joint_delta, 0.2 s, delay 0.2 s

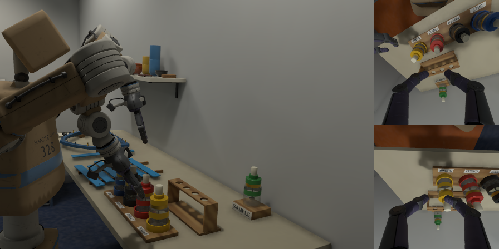R joints 124 17 -104 141 -69 -15 103, 351 -104 161, 48 22 -85, -38 93 3, 31, tips 0 -24 146, 0 24 147. L joints 144 4 -104 103 -68 31 102, 370 62 278, 29 -3 -96, 1 100 -3, 31, tips 0 24 146, 0 -24 147. Torso joints 484. Base. Camera 346 -1041 527, 14 97 -18, 99 -14 4

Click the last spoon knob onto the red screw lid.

done
